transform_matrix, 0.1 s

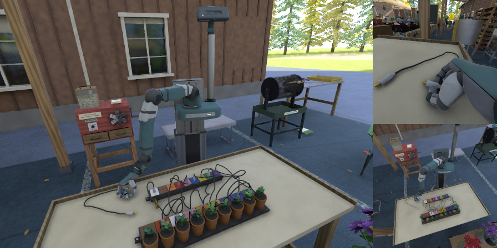R 516 -435 -3, 62 3 -79, 8 -100 2, 2, tips 18 33 106, 19 57 108, 6 45 62. Base. Camera 1317 -181 712, -93 10 -37, 13 99 -5
matrix: 0.784 0.075 0.617 0.516 0.070 -0.997 0.032 -0.435 0.617 0.018 -0.787 -0.003; gripper: 0.002; thumb: 0.018 0.033 0.106; index: 0.019 0.057 0.108; middle: 0.006 0.045 0.062
base: 0.000 0.000 0.000

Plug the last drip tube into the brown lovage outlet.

matrix: 0.785 0.075 0.615 0.516 0.070 -0.997 0.031 -0.435 0.616 0.019 -0.788 -0.005; gripper: 0.000; thumb: 0.018 0.045 0.100; index: 0.022 0.042 0.099; middle: 0.006 0.045 0.064
